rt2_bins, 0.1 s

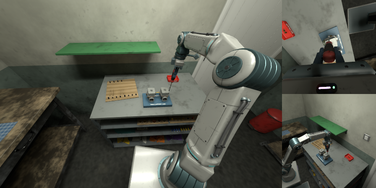R 593 0 289, 0 2 -100, -99 10 0, 31. Camera 3 161 672, 69 9 -72, 13 -99 0

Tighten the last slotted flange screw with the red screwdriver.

0 128 128 128 128 128 85 202
